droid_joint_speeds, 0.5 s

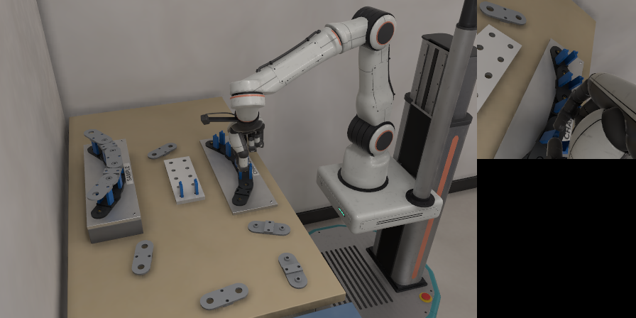R joints -14 5 106 -54 102 85, 503 34 56, -4 19 -98, -15 -97 -19, 4, tips 24 48 154, 26 83 157, 9 64 89, -14 61 80, -31 59 72. Torso joints 354. Base. Camera 809 1116 828, -22 -81 -55, -96 27 0

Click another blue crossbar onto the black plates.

[0.00, 0.00, 0.00, 0.00, 0.00, 0.00, 0.92, -0.001, -0.013, 0.002, -0.003, 0.016, 0.001, 0.000, 0.000, 0.000, 0.000, 0.000, 0.000, 0.000, 0.000, 0.000, 0.001, 0.000, 0.000, 0.000]
